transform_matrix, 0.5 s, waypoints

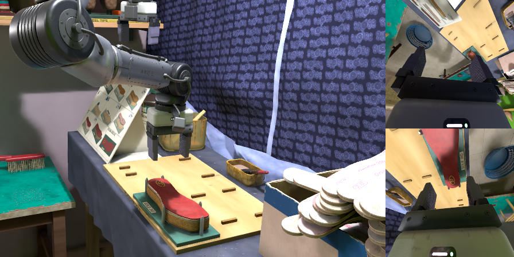R 124 -334 161, 0 0 -100, -80 61 0, 66. L 374 -67 388, 0 0 -100, 0 -100 0, 94. Camera -696 -827 493, 85 45 -27, 48 -88 5
right matrix: -0.606 -0.795 -0.002 0.124 -0.795 0.606 0.002 -0.334 0.000 0.003 -1.000 0.161; gripper: 0.066
left matrix: 1.000 0.000 -0.001 0.374 0.000 -1.000 0.000 -0.067 -0.001 0.000 -1.000 0.388; gripper: 0.094

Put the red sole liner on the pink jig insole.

right matrix: -0.607 -0.795 -0.003 0.124 -0.795 0.607 0.003 -0.334 -0.001 0.004 -1.000 0.168
left matrix: 1.000 0.000 0.000 0.374 0.000 -1.000 0.000 -0.067 0.000 0.000 -1.000 0.388
